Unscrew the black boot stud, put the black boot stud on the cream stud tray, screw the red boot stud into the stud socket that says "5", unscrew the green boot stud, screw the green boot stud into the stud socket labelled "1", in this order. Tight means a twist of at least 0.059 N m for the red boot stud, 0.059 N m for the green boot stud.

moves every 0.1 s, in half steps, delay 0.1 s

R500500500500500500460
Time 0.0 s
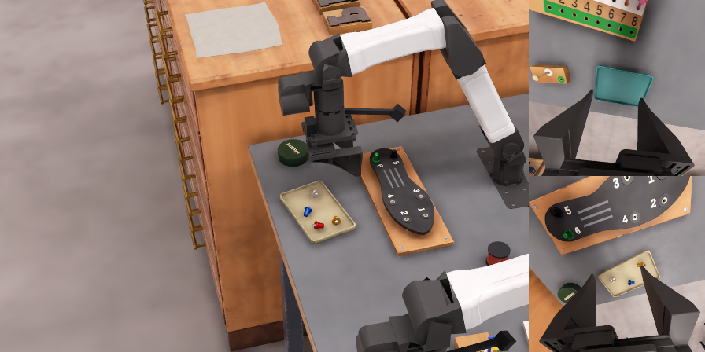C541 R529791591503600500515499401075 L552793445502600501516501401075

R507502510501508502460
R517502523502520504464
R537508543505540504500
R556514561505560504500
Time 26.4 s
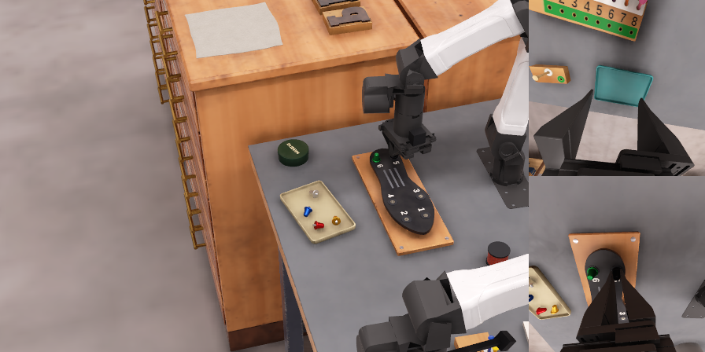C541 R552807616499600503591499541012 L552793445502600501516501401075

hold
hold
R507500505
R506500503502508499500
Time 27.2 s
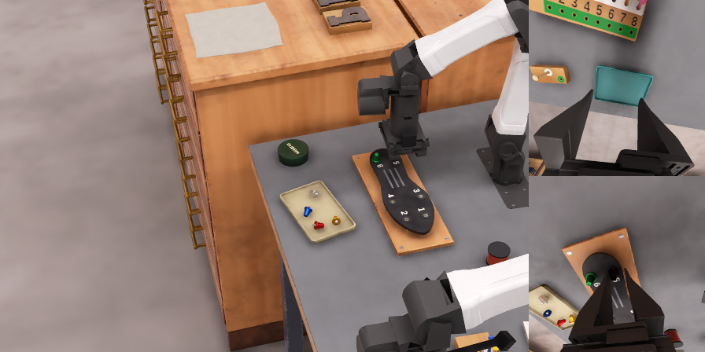C541 R553807616501600503600499505025 L552793445502600501516501401075

R490498503501630506500
R492498502501632506500
R494500501502632504500
R496500502502634504500
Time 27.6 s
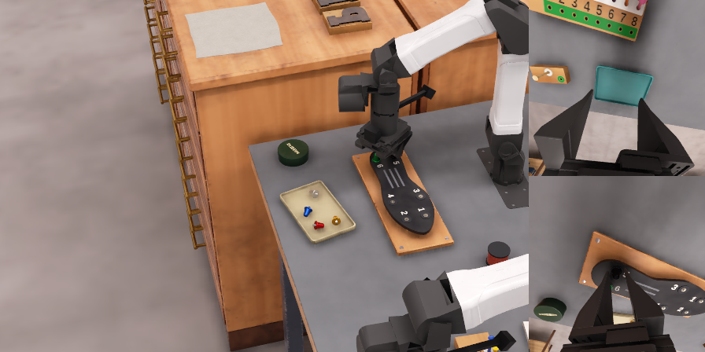C541 R552806616501600504569502428025 L552793445502600501516501401075

R498500501502634504500
R498500501502630504500
R503500501502632504500
R505502502500632504500
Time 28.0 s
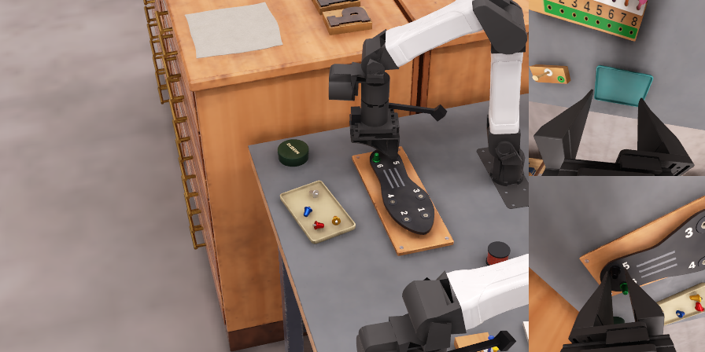C541 R553806616501600504479504402025 L552793445502600501516501401075

R504502500501632506500
R504502500501632506500
R504500498501632506500
R502498499501632506500
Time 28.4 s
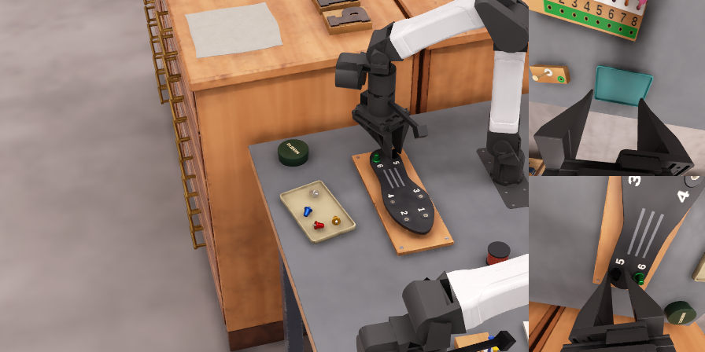C541 R553807616501600504412503453025 L552793445502600501516501401075

R504498500502632504500
R506500499502632504500
R506500494502628504500
R505500493502620504475
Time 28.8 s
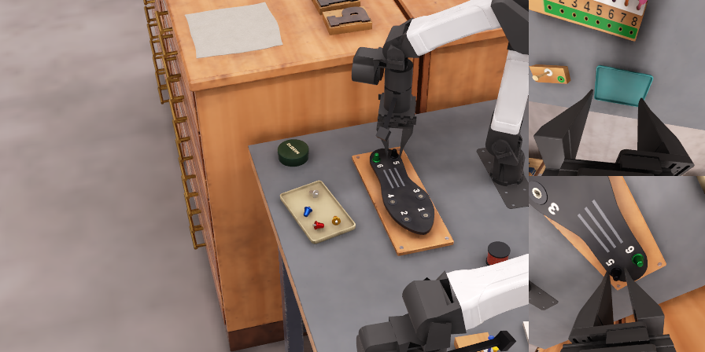C541 R553807615502600504404501526025 L552793445502600501516501401075

R504500495501582502500
hold
hold
R507500496500494500500
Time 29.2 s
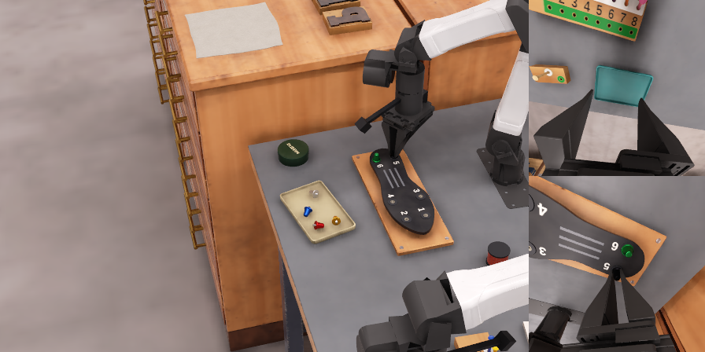C541 R553807615502600504425499567011 L552793445502600501516501401075

R503500505500456500500
R499500510499410498500
R497500506498378496500
R496500505500370496500
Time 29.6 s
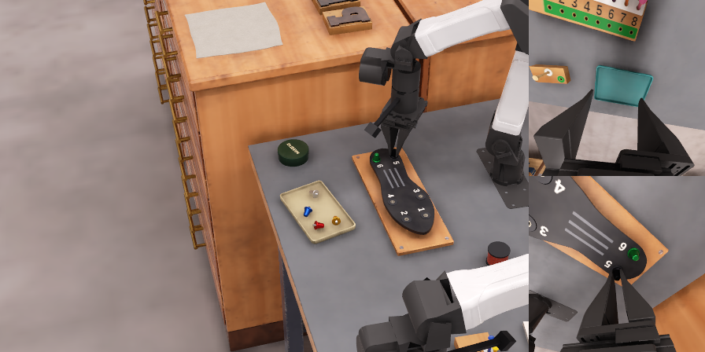C541 R553807615501600504406500534011 L552793445502600501516501401075

R495500503500370496500
R494500506500370496500
R494500506500370496500
R496500505500368496500
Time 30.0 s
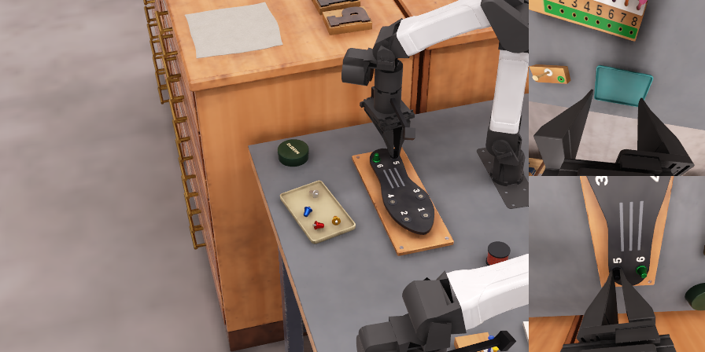C541 R553807615501600503413502451011 L552793445502600501516501401075

R496500505500368496500
R495500503500368496500
R497500504502368495500
R501500502503368496500
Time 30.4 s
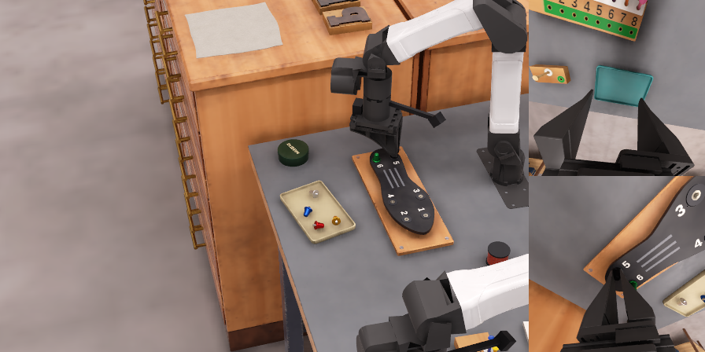C541 R553807616501600503491503400011 L552793445502600501516501401075

R500500500501368497500
R500500500501368497500
R500500500500368496500
R502502499502370495500
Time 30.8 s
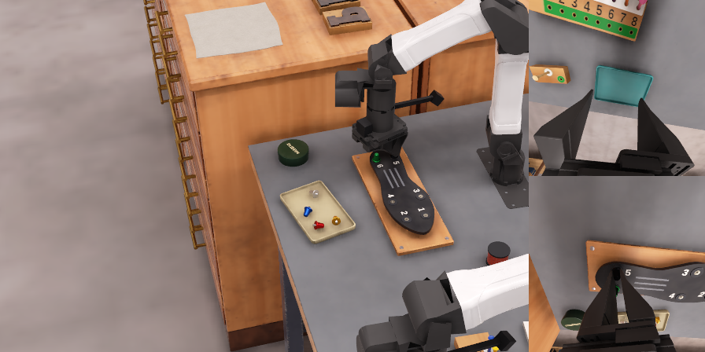C541 R553806616500600503562503422011 L552793445502600501516501401075

R504502498502370495500
R506502499501368493500
R510502501501370493500
R511502503501378493500
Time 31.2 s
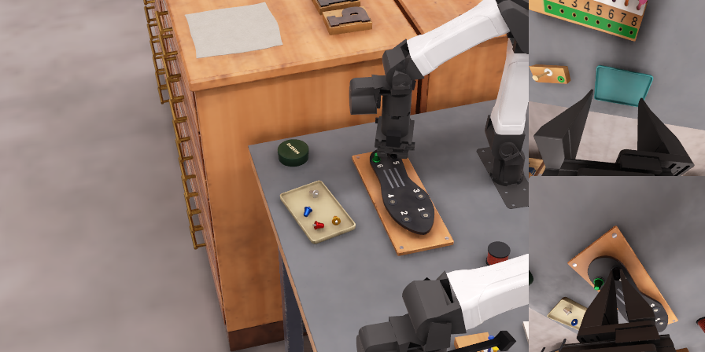C541 R552806616500600503600500506011 L552793445502600501516501401075

R511504503502418495500
R510504501502460495500
hold
hold
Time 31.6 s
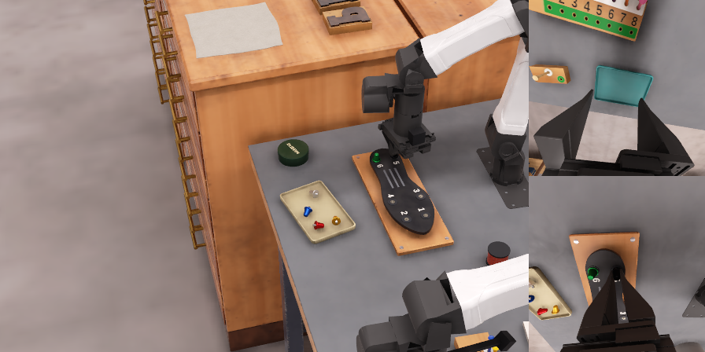C541 R552806616499600504591499541011 L552793445502600501516501401075

R513502502501500497513
hold
hold
R509502504
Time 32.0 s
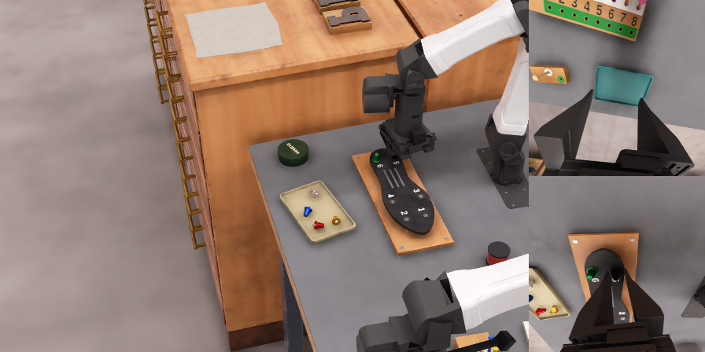C541 R553806616500600504591499541024 L552793445502600501516501401075

R508502502501506497500
R501502497497544499500
R492500493496590502500
R485498494497620504500
R489498497498632505500
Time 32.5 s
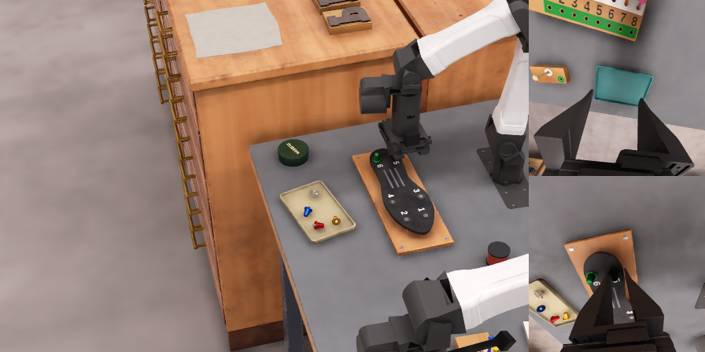C541 R553807616500600503599499516024 L552793445502600501516501401075

R494498497500632504500
R496496497499630503500
R495498498499632503500
R497500499499632503500
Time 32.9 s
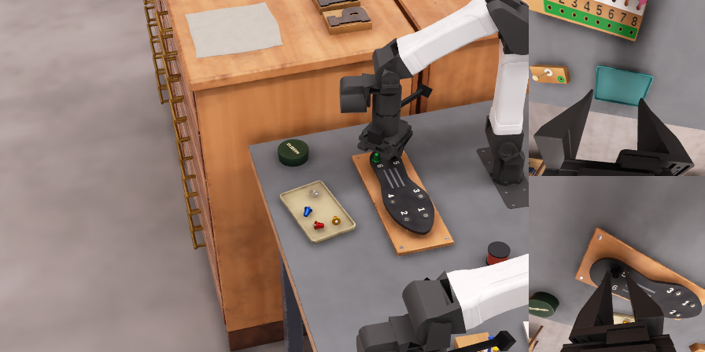C541 R552806615500600503576501435024 L552793445502600501516501401075

R499502498501634502500
R500502500500632500500
R502500499499632503500
R504500500500632504500
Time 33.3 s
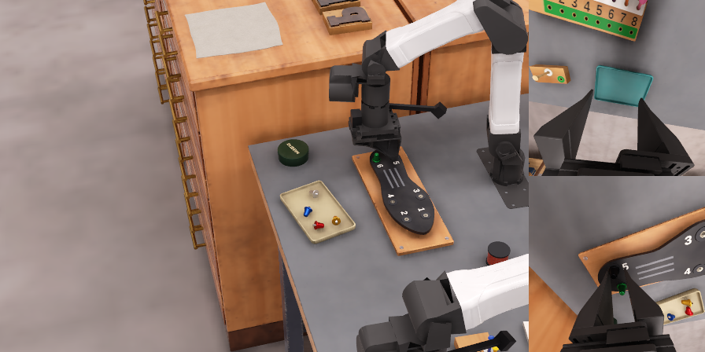C541 R553807615501600503489503401024 L552793445502600501516501401075

R504500498500632504500
R504500498500630504500
R502498499500630504500
R502498499500634504500
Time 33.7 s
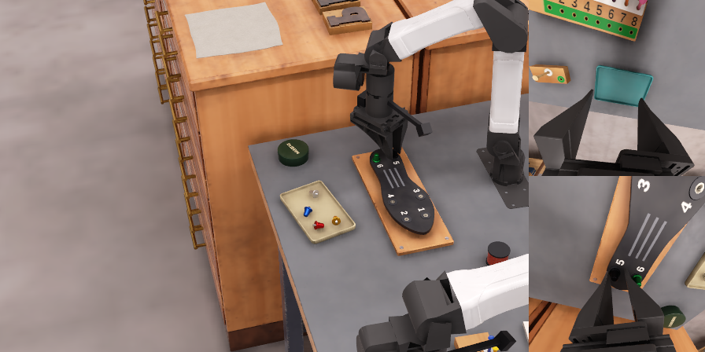C541 R553807615501600503424503435024 L552793445502600501516501401075

R504500498500632504500
R505500497499630503500
R503500494499630503500
R501500493501622502475
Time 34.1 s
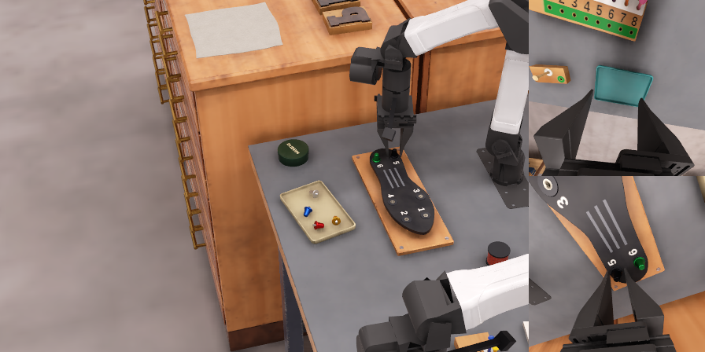C541 R553807615501600502403501526024 L552793445502600501516501401075

R504500495501582502500
R504500495500538500500
R506500494
R505500497499494498500
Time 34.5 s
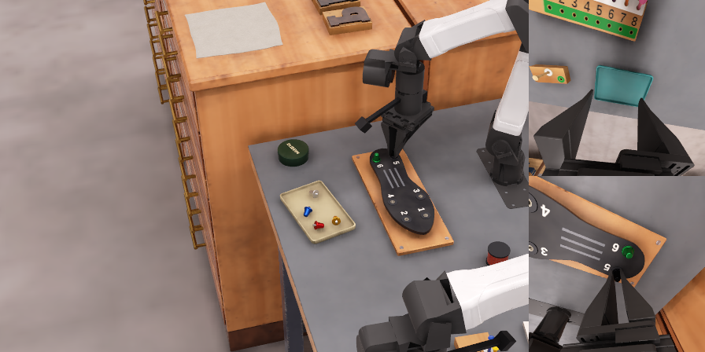C541 R553807614501600502425499567012 L552793445502600501516501401075

R502500504500454500500
R499498510498410501500
R497498506498380496500
R495500503499368498500
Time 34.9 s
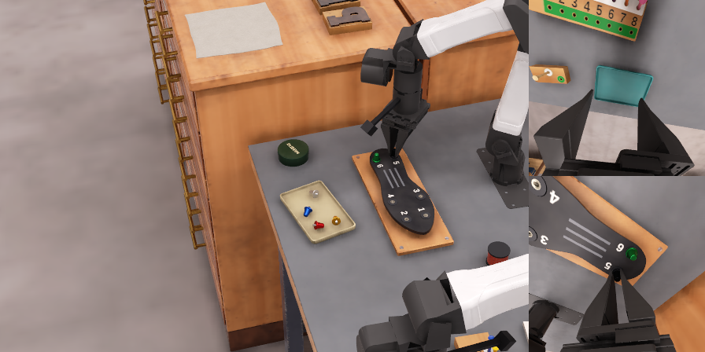C541 R553807615500600503410499545012 L552793445502600501516501401075

R495500503499368498500
R494500506502370499500
R493500504502370499500
R493500504499370498500
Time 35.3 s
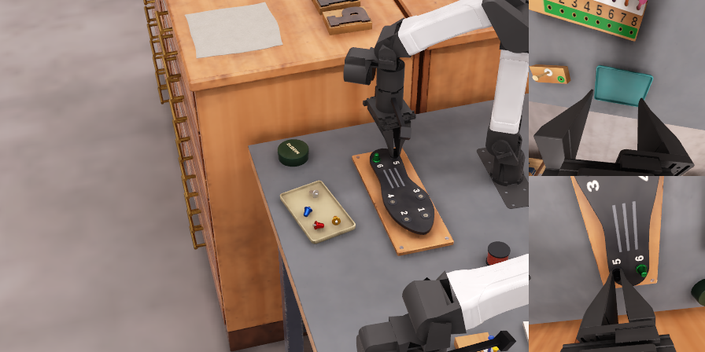C541 R554807615501600502413502451012 L552793445502600501516501401075

R492500502499368498500
R492500502500368500500
R494500501500366500500
R496500497499366498500
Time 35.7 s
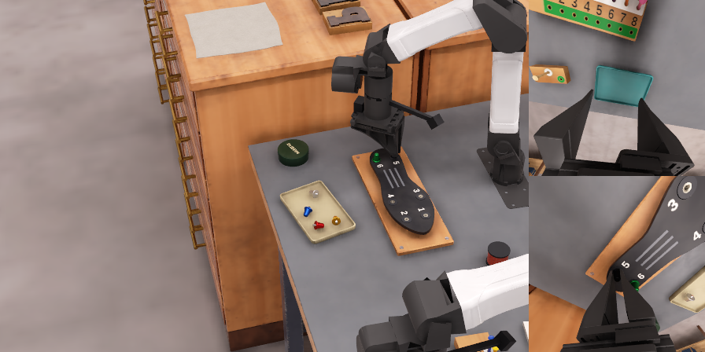C541 R554807615501600502480502402012 L552793445502600501516501401075

R495500496499368498500
R495500496498368501500
R496502493497368499500
R498502492497368499500
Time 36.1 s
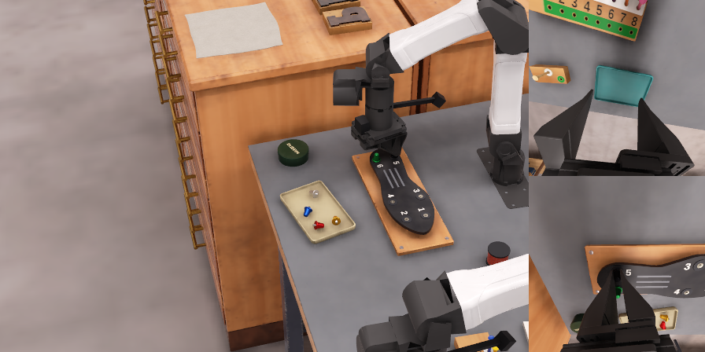C541 R553806616501600503553502415012 L552793445502600501516501401075

R500502491496370497500
R504502491495370496500
R505504493497370495500
R507504496497378495500
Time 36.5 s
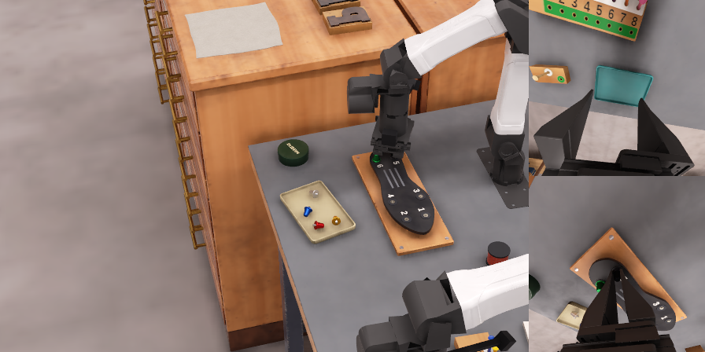C541 R553806616500600504599500485012 L552793445502600501516501401075

R509504495497418495500
hold
hold
hold
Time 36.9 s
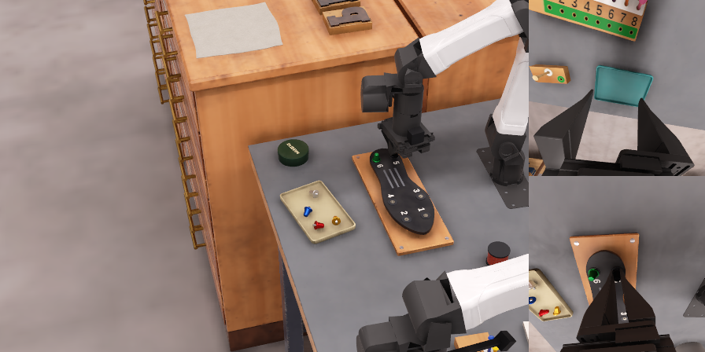C541 R552806616500600504592499540012 L552793445502600501516501401075

R511504496496498497513
hold
hold
hold
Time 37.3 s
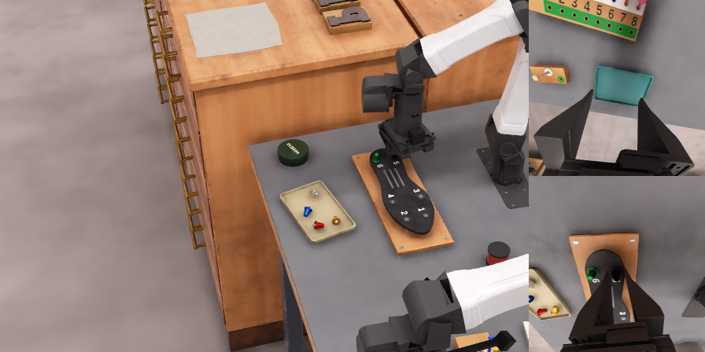C541 R552806616500600503591499541025 L552793445502600501516501401075

R504500495497522499500
R497500490498566501500
R492498493499606503500
R486498496497628504500
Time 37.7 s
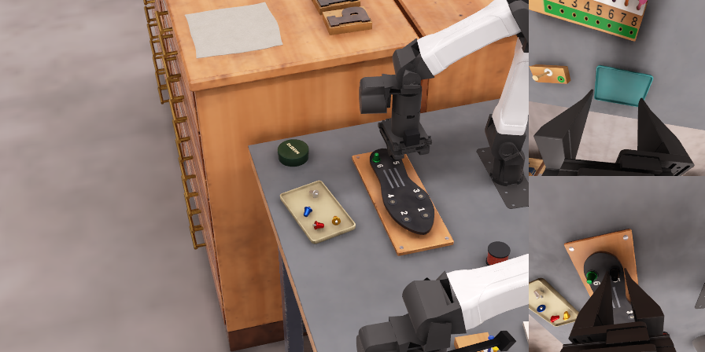C541 R553807615500600503600499505025 L552793445502600501516501401075

R491498500498632505500
R495498498500632504500
R497500499499632503500
R497500499499634503500
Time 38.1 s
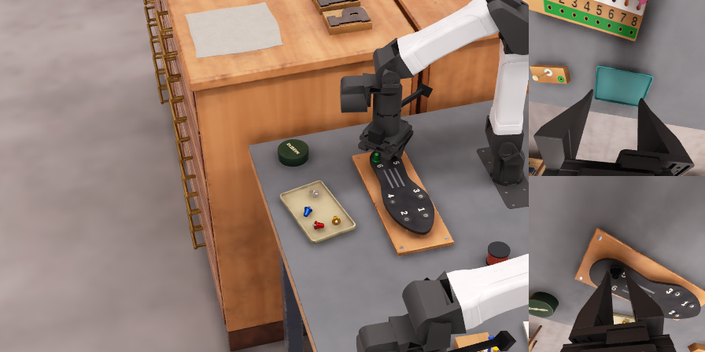C541 R552806615500600503576501436025 L552793445502600501516501401075

R498500501501634502500
R497500499501632502500
R500500500499632503500
R504500500499632503500
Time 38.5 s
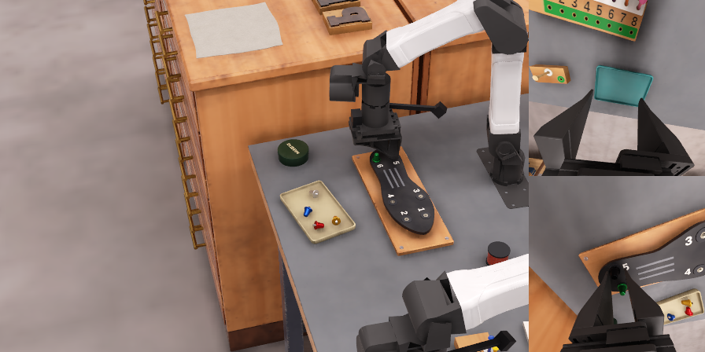C541 R553806615501600503500503400025 L552793445502600501516501401075

R504500500499632503500
R505500497499630503500
R505500497500630504500
R501498497500634504500
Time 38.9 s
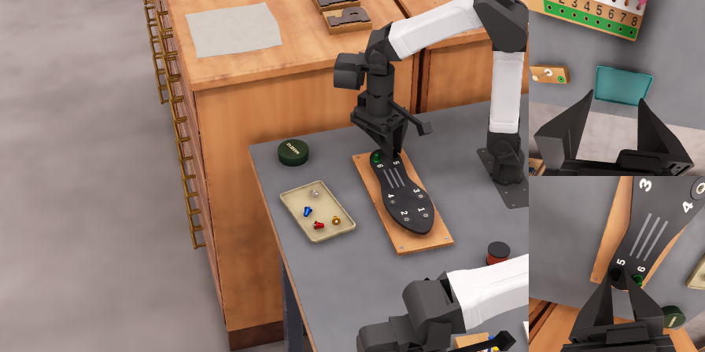C541 R553807615501600502418502443025 L552793445502600501516501401075

R501498497500634504500
R504498498501632502500
R506500494501632502500
R505500493501630502500
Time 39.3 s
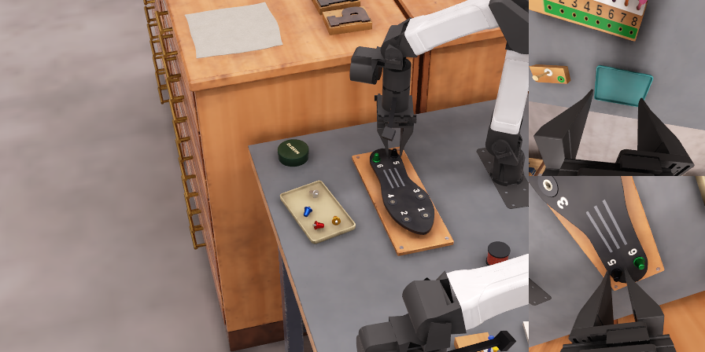C541 R553807615501600502401501516025 L552793445502600501516501401075

R506500494501604502475
R507500496500558500500
hold
hold
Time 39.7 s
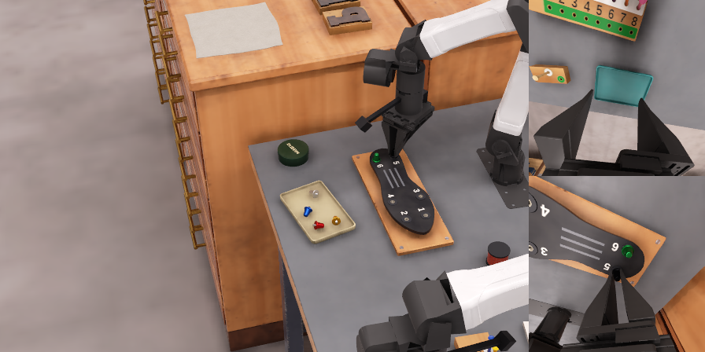C541 R553807615501600502426499567011 L552793445502600501516501401075

R506500499499476498500
R500500504499432498500
R497500504499392498500
R496500502498372496500
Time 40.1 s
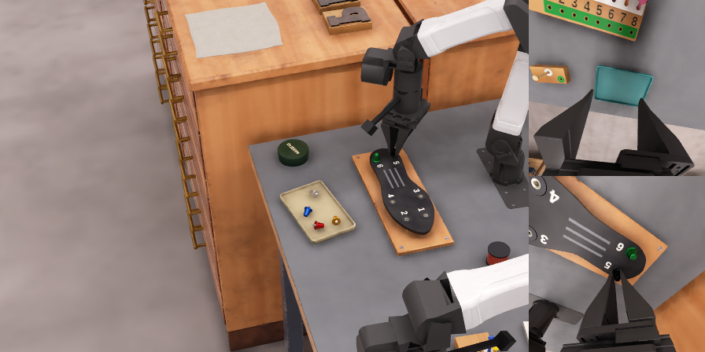C541 R553807615500600503406499535011 L552793445502600501516501401075

R496500500498368496500
R495500503499368498500
R493500504499370498500
R495500503499368498500
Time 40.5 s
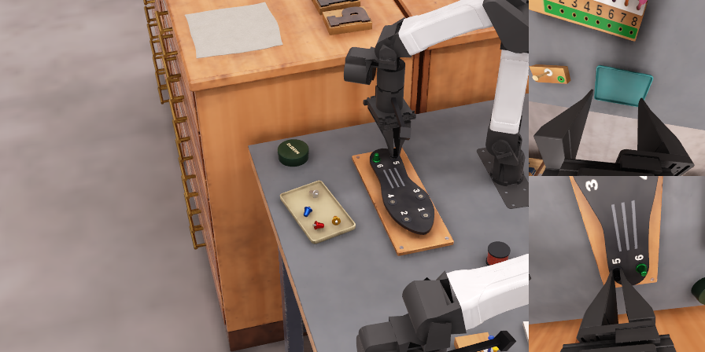C541 R553807615501600502408501461011 L552793445502600501516501401075

R494498501499366498500
R492500502499368498500
R494500501499370498500
R497498499499370498500
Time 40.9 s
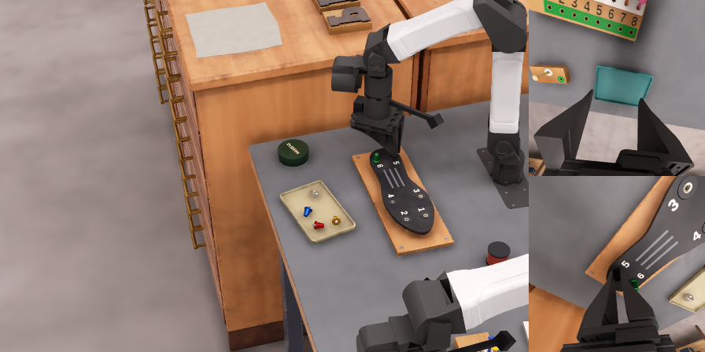C541 R554806615501600502470502405011 L552793445502600501516501401075

R498500496500368500500
R497500495500368500500
R499500494497368499500
R499500494496370497500
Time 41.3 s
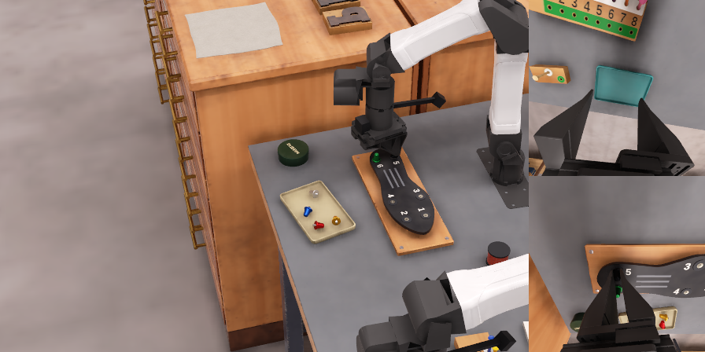C541 R553806616501600503562502421011 L552793445502600501516501401075

R501500493496368497500
R503502494496368497500
R506502494497368495500
R507502496497370495500
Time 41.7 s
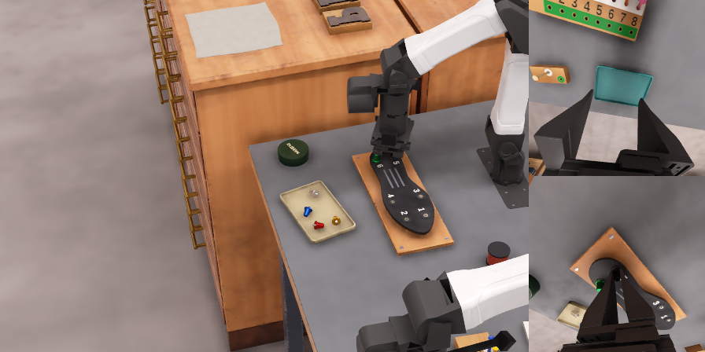C541 R553806616500600503599500485011 L552793445502600501516501401075

R508502498497398495500
R510502497498442496500
hold
hold
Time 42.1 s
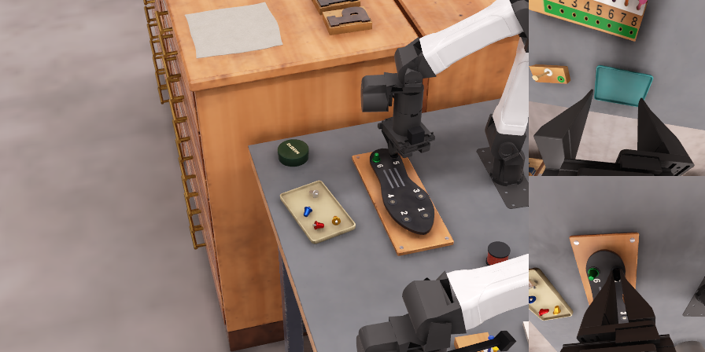C541 R552806616500600504591499541011 L552793445502600501516501401075

R512502498498500496513
hold
hold
hold
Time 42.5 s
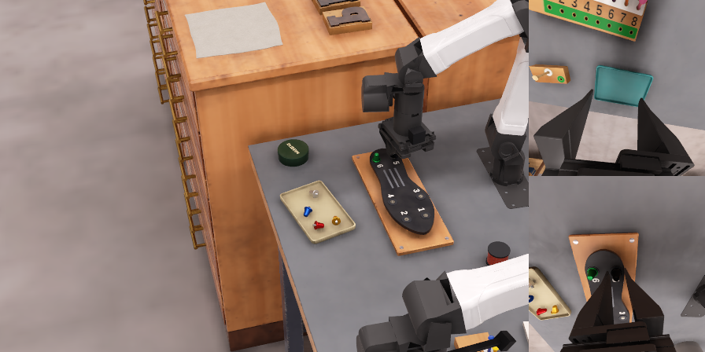C541 R552806616500600503591498541024 L552793445502600501516501401075

R507502496497506499500
R499500494496544502500
R493500495497590504500
R487498498498620505500
R488496500498632505500
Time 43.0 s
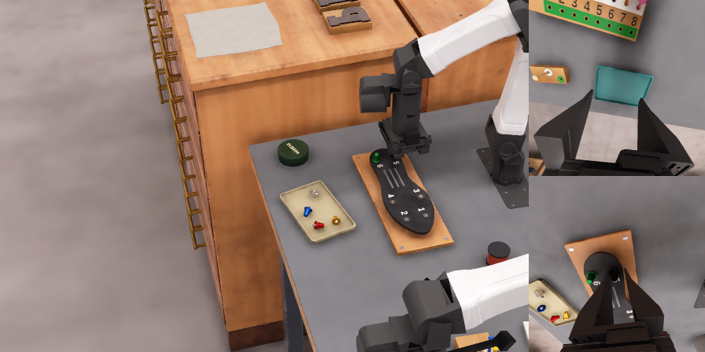C541 R553806616501600503599499516024 L552793445502600501516501401075

R492496498498632505500
R496498497499632503500
R499500498499634503500
R499500498498632501500
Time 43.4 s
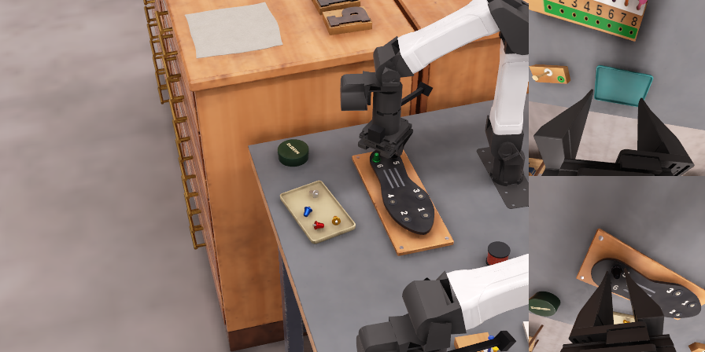C541 R552806616500600503568502427024 L552793445502600501516501401075

R499500498498632501500
R497500499501632502500
R501500497501630502500
R505500497499632503500
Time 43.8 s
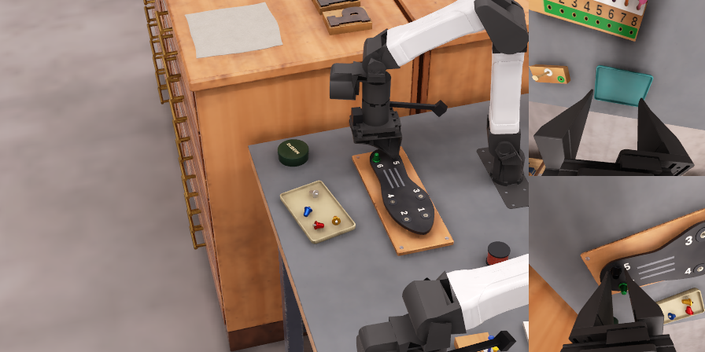C541 R553806616501600502500502400024 L552793445502600501516501401075

R504502498500632504500
R505502497500630504500
R503500496500630504500
R499500498500632504500
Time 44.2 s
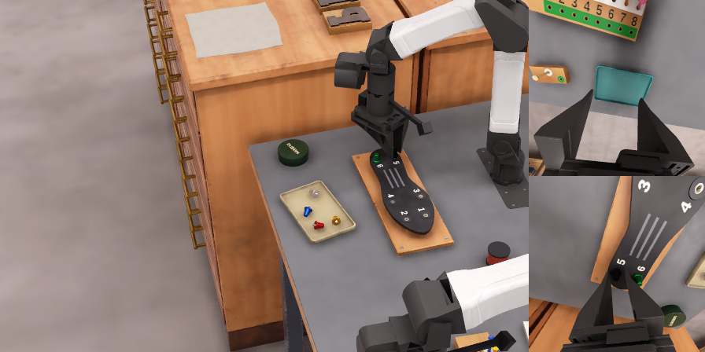C541 R553806615501600502424502435024 L552793445502600501516501401075

R502500499501632502500
R504500498501632502500
R504500495501630502500
R503500494501620502475
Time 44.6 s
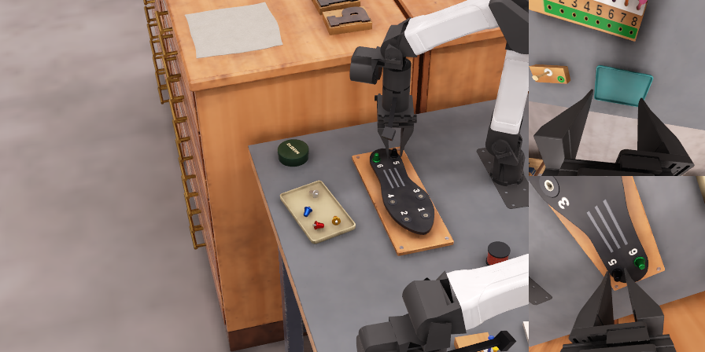C541 R553807615502600502401501516024 L552793445502600501516501401075

R504502495501582502500
R504502495500538500500
hold
R506500494499494498500
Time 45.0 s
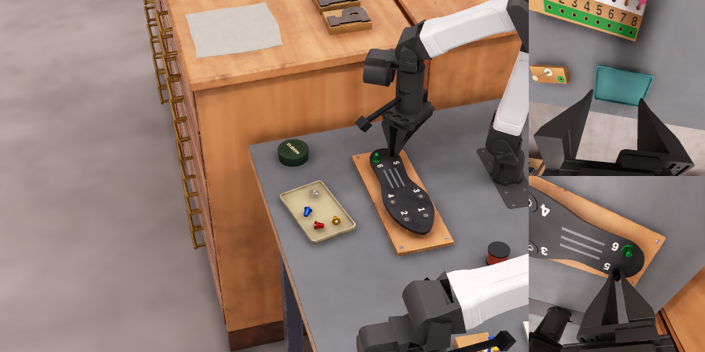C541 R553807615501600502426499567011 L552793445502600501516501401075

R503502501499454498500
R498502508500410500500
R496500505498378496500
R496500502498368496500
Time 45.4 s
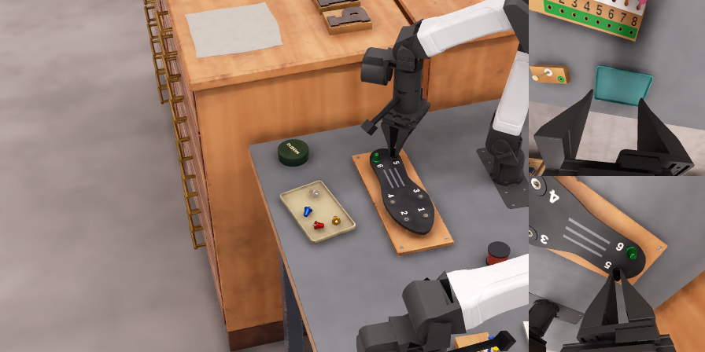C541 R553807615500600503406499535011 L552793445502600501516501401075

R495500503499366498500
R493502504500366500500
R493500504499368498500
R495500503501368497500
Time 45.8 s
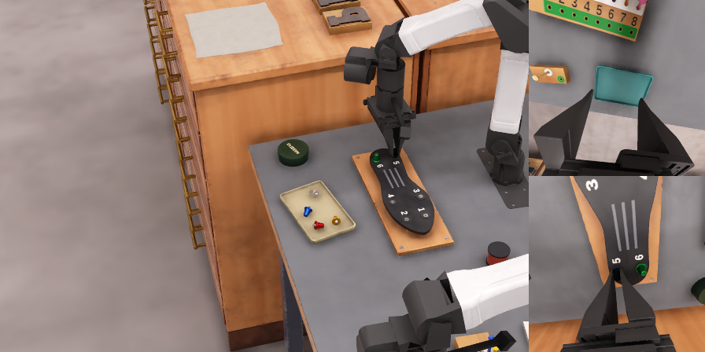C541 R553806615501600502413501451011 L552793445502600501516501401075

R492500502501370497500
R492500502499368498500
R496500500499366498500
R499498498500368500500
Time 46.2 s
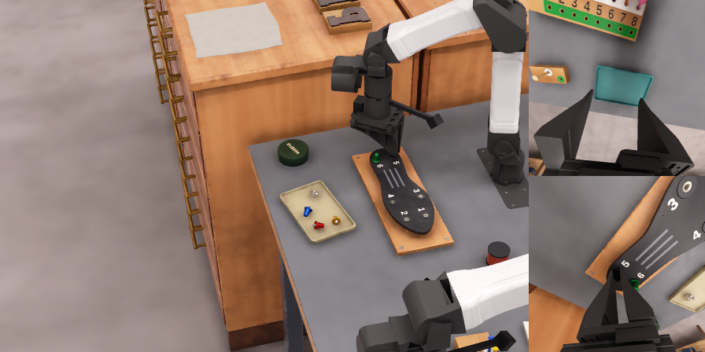C541 R554806616501600502480502402011 L552793445502600501516501401075

R498500496499370498500
R500500496497368499500
R502500495497368499500
R503500494498368496500
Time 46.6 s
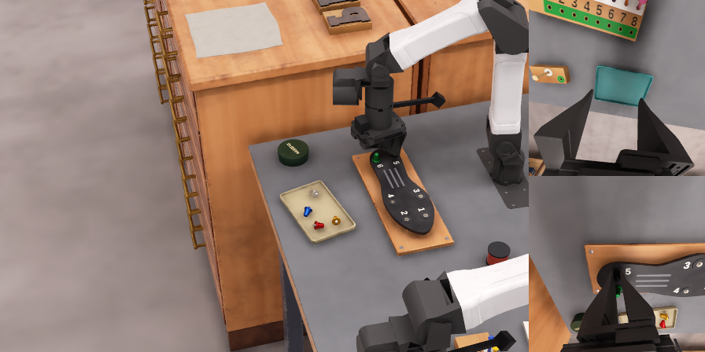C541 R553806616501600503553502415011 L552793445502600501516501401075

R505500493498368496500
R505498493497368495500
R507498496497372495500
R508496498497380495500
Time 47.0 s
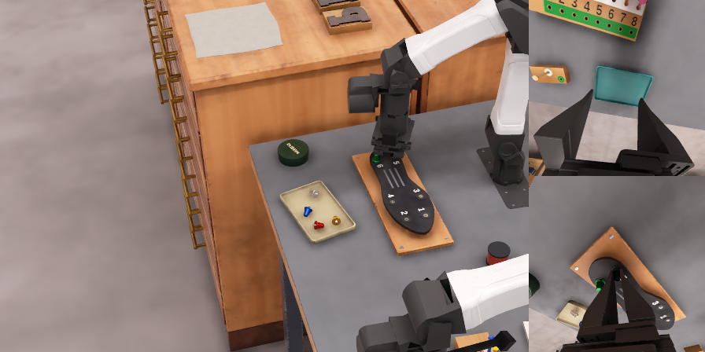C541 R553806616500600503599501485011 L552793445502600501516501401075

R505492497496418497500
R501488497498460501500
R500492500498490501500
hold
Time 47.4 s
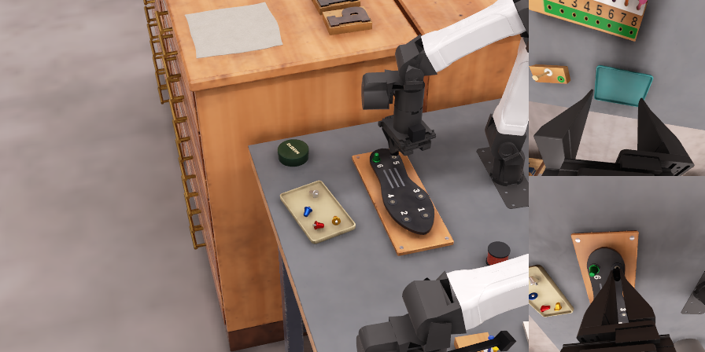C541 R552804616499600503591500541011 L552793445502600501516501401075

hold
hold
R501484502500500500500
R498474501503500501500
